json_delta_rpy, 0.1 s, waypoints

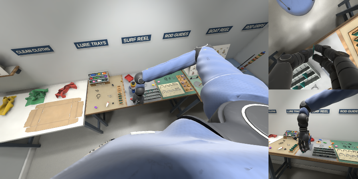R 506 -161 89, 8 2 -100, 67 74 7, 0, tips 0 -10 176, 15 11 178, -15 9 178. Head -15 56. Camera 125 -24 937, 54 -14 -83, -26 -97 0

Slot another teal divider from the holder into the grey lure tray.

{"arm": {"position": {"x": 46.8, "y": -110.4, "z": -1.9}, "rotation": {"roll": -1.7, "pitch": -1.8, "yaw": 21.1}, "thumb": {"thumb_x": 0.0, "thumb_y": 9.3, "thumb_z": -4.0}, "index": {"index_x": 0.0, "index_y": -6.2, "index_z": -3.0}, "middle": {"middle_x": 0.0, "middle_y": -7.3, "middle_z": -3.5}}, "head": {"pan": 0.1, "tilt": 0.0}}
